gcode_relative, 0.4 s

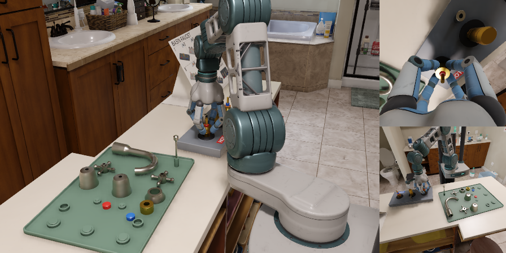R 410 -351 67, 0 0 -100, -98 18 0, 27, tips 0 -23 156, 23 0 157, 0 23 156, -23 0 156. Base. Camera 83 696 589, 31 -85 -43, -94 -34 -1

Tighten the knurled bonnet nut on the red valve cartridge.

G91 G1 X1.4 Y1.4 Z2.1 A-0.1 B0.1 C2.2 S29.7
M100 (thumb) 0.0 -16.8 7.1
M100 (index) 24.1 1.0 12.0
M100 (middle) 0.0 23.0 11.3
M100 (ring) -23.2 1.0 11.8
